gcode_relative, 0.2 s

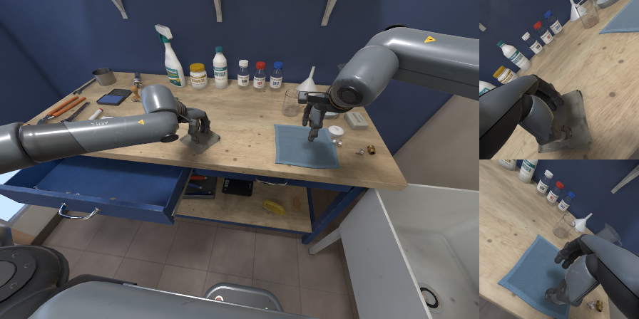R 558 -139 293, 0 -1 -100, 100 1 0, 50, tips 17 13 124, 26 79 125, 6 80 125, -16 80 121. L 590 219 200, 4 -1 -100, -97 23 -4, 40, tips 17 -19 124, 26 -75 125, 6 -75 124, -15 -75 121. Camera 127 11 626, 65 9 -76, 14 -99 0

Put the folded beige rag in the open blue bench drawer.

T1 G91 G1 X0.2 Y0.0 Z-0.4
T2 G91 G1 X0.0 Y0.1 Z-1.6 A0.0 B0.0 C0.0 S39.3
